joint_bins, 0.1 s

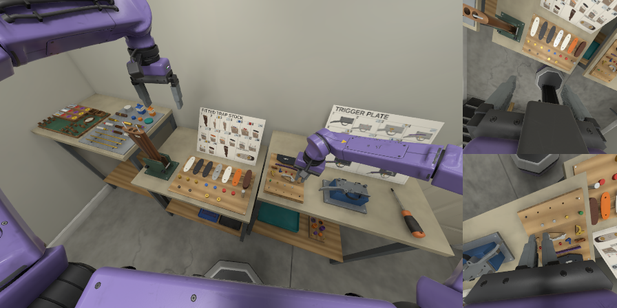R joints 118 48 46 105 82 77 -133, 495 -249 966, 0 0 -100, 38 93 -1, 14. L joints 151 25 28 76 0 -106 52, 545 263 1257, 0 0 -100, 0 -100 0, 94. Torso joints 816. Base. Camera 127 7 1528, 64 6 -77, 9 -100 0

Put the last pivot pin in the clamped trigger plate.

122 117 132 126 128 124 127 37 128 128 128 128 128 128 128 255 128 128 128 128
